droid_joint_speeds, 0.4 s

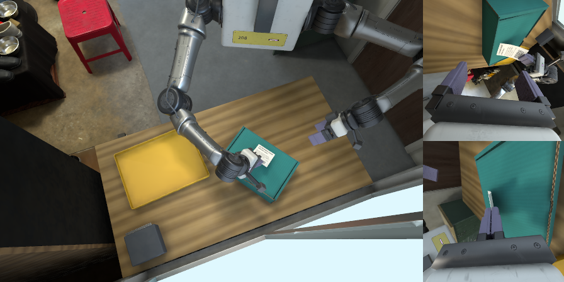R joints 70 14 -63 69 -74 89 -1, 563 23 163, -39 59 -71, 64 -38 -67, 0. L joints 100 70 -103 121 -67 47 -89, 456 229 212, 17 -66 -73, 71 -43 56, 93. Torso joints 288. Base. Camera 849 -101 1111, -34 -5 -94, -10 99 -2

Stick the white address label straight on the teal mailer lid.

[-0.05, -0.04, -0.03, -0.22, -0.04, -0.01, -0.22, 1.00, 0.00, 0.00, 0.00, 0.00, 0.00, 0.00, 0.00, 0.01, 0.000, 0.000, 0.000, 0.000]
